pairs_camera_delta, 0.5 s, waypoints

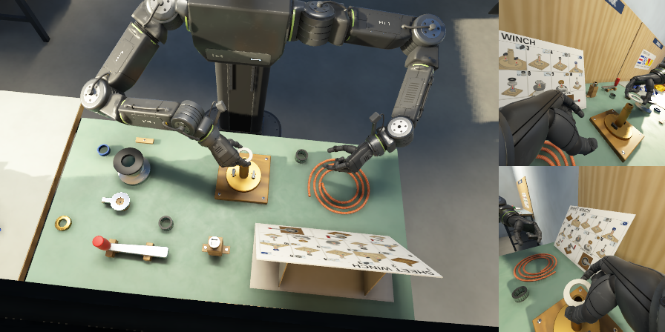R -15 -30 968, 51 11 85, 43 83 -36, 29, tips 13 10 104, 13 67 105, 6 37 56, -8 35 50, -18 34 45. L 230 -22 975, -80 -3 60, 34 -85 40, 25, tips 13 -13 105, 13 -65 106, 6 -37 62, -8 -34 55, -18 -33 50. Camera 1819, 4 -41 -91

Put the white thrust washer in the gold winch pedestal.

R: position x=-1 y=+34 z=+70 rotation rx=+2.1 ry=-1.2 rz=+0.9 grip=-15 thumb thumb_x=+0 thumb_y=+7 thumb_z=+0 index index_x=+1 index_y=-6 index_z=+0 middle middle_x=+0 middle_y=+0 middle_z=+0 ring ring_x=+0 ring_y=+0 ring_z=+0 little little_x=+0 little_y=+0 little_z=+0 | L: position x=+0 y=+0 z=+0 grip=+1 thumb thumb_x=+0 thumb_y=+1 thumb_z=+0 index index_x=+0 index_y=+0 index_z=+0 middle middle_x=+0 middle_y=+0 middle_z=+0 ring ring_x=+0 ring_y=+0 ring_z=+0 little little_x=+0 little_y=+0 little_z=+0
